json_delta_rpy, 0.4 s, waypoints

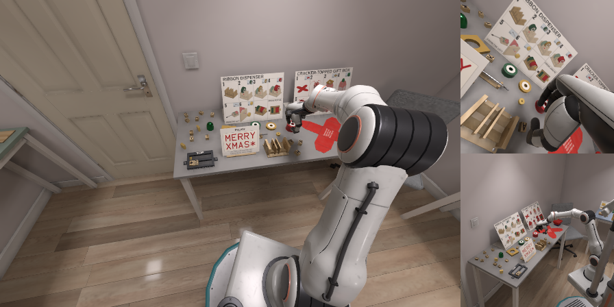R 765 78 134, 5 -11 -99, 89 45 -1, 18, tips 24 39 154, 24 95 157, 9 62 105, -14 57 94, -31 55 85. Base. Camera 15 182 722, 60 21 -77, 33 -95 0

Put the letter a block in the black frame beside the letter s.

{"arm": {"position": {"x": 19.2, "y": -33.4, "z": -65.9}, "rotation": {"roll": -3.3, "pitch": -2.1, "yaw": 11.4}, "grip": 0.13, "thumb": {"thumb_x": -0.1, "thumb_y": 0.1, "thumb_z": 0.0}, "index": {"index_x": 0.2, "index_y": -0.5, "index_z": -0.1}, "middle": {"middle_x": 0.0, "middle_y": 0.1, "middle_z": 0.2}, "ring": {"ring_x": 0.0, "ring_y": 0.0, "ring_z": 0.2}, "little": {"little_x": 0.2, "little_y": 0.0, "little_z": 0.0}}}
